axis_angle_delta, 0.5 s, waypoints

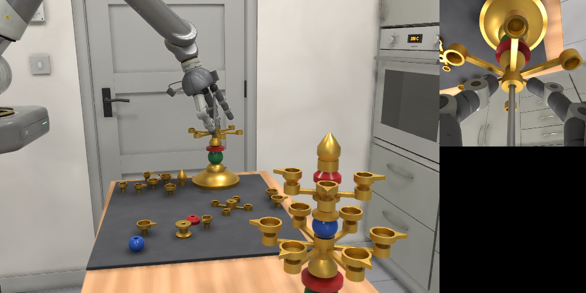R 652 146 193, 33 -9 -94, 28 96 0, 35, tips 0 -30 176, 30 106 171, 0 28 178, -30 103 172. Base. Camera 616 -1077 438, 4 97 -25, 100 -5 -2

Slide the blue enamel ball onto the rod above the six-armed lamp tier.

position: -2.3 0.6 1.9; rotation: -0.21 0.72 0.66 0.7; gripper: 4.3; thumb: 0.0 -0.5 0.0; index: 0.0 1.7 -1.4; middle: 0.0 0.6 0.0; ring: 0.0 2.0 -1.4
